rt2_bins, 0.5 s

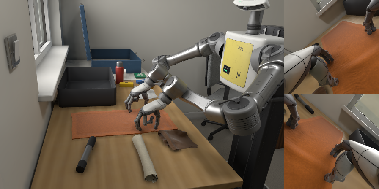R 604 -101 17, 1 0 -100, 100 1 1, 69, tips 12 8 134, 26 93 135, 7 93 135, -11 44 72. L 601 103 18, 1 0 -100, -100 -1 -1, 61, tips 12 -13 134, 25 -90 135, 7 -90 135, -11 -44 69. Base. Camera 885 1021 551, -24 -90 -36, -97 24 5

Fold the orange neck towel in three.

0 130 128 128 128 128 128 209 131 151 124 128 113 127 128 114 126 128 128 123 131 128 127 128 128 128 170 129 126 128 128 132 127 127 132 128 128 128 128 128 128 128
